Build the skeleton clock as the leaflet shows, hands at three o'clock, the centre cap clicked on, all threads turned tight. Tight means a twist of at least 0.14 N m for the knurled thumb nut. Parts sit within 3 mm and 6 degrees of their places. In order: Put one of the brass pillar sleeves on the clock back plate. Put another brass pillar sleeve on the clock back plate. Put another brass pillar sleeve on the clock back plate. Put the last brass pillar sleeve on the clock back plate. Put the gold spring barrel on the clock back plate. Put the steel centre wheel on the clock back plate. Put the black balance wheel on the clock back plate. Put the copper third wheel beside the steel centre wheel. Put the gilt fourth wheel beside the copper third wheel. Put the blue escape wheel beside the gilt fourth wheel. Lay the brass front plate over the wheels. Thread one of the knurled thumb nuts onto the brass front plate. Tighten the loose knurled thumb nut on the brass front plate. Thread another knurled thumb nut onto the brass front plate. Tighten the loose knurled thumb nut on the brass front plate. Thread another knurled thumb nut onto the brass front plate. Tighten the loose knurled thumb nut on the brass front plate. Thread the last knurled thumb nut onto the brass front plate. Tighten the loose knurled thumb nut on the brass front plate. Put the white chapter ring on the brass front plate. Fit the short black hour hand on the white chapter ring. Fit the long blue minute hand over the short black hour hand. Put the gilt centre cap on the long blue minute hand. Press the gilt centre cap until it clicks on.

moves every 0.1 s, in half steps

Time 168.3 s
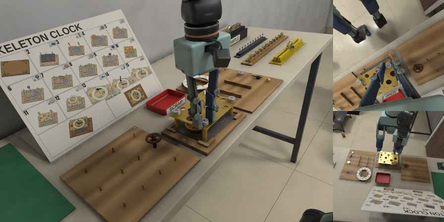C532 R507579366500600501415500447026e535447310

R500502500500494500500e493506495
R500500500500470500500e491506491
R500500500500440500500
R500500500500412500500
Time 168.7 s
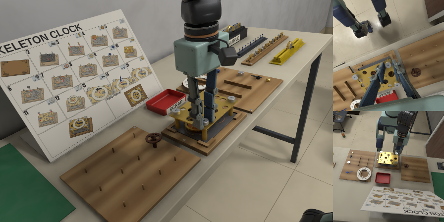C532 R507579366500600501430501428026e535447310

R502500500500394500500
R500498500500386498500
R500498500500386498500
R500500500498386500500
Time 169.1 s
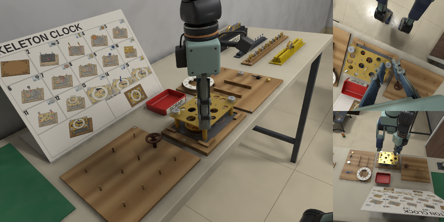C532 R507579366500600501496501400026e540443317

R500500500498388500500
R500500500500388500500
R500500500500386500500
R500500500498386500500
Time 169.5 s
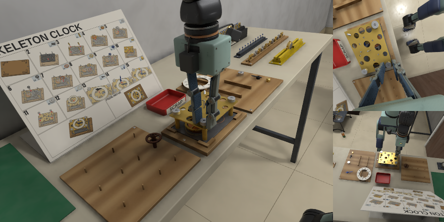C532 R507579366500600501580501440026e544441324

R500500500498386500500
R500500500500386500500
R500498500500386500500
R500500500498388500500
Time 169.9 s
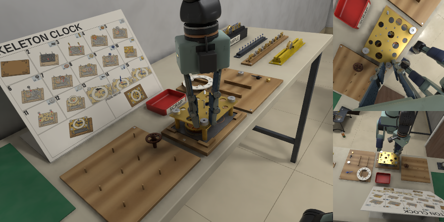C532 R507579366500600501597500523026e548440330

R500500502498388500500
R500500502500386500500
R500500500500386500500
R500500500498388500500
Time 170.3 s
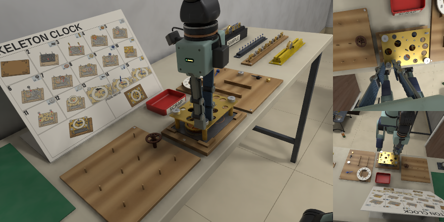C532 R507579366500600501546499589026e551440335

R500500500498386500500
R500500500500386500500
R500500500500386500500
R500500500500388500500
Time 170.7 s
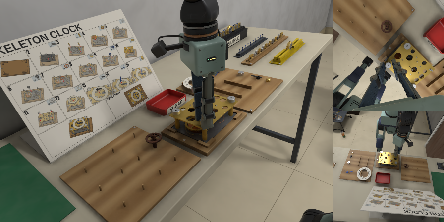C532 R507579366500600501472499596026e554440340

R500500500500386500500
R500500500498388500500
R500502500498386500500
R500502500500386502500
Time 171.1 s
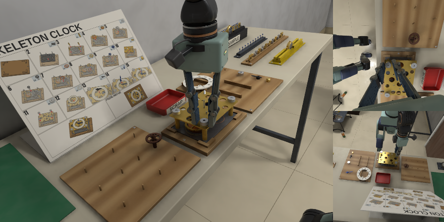C532 R507579366500600501405500531026e557440345

R502500498500386502500
R500500498500386500500
R500500500500386500500
R500500500500388500500e516506520
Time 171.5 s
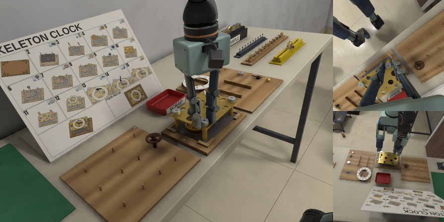C532 R507579366500600501415500447026e561441351

R502500500500390500500
R500500498500404500500e522510535
R500500500500424500500e528516550
R500500500500458500500
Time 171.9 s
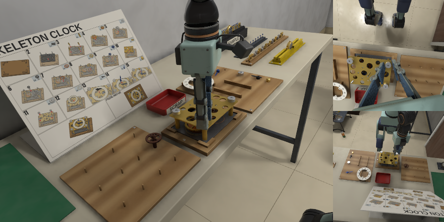C532 R507579366500600501472501404026e566443358

R500500500498486500488
hold
hold
hold
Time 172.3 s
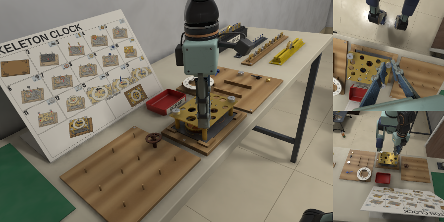C532 R507579366500600501478500402019e566444360

hold
hold
R500500500500506500493
R500500500500532500504e503502504
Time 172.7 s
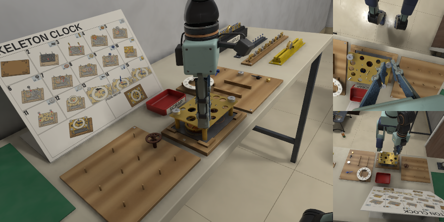C532 R507579366500600501477500403019e566444360

R498500500500562500500
R498500500500588500500
R498502500500606500500
R498502500500614500500
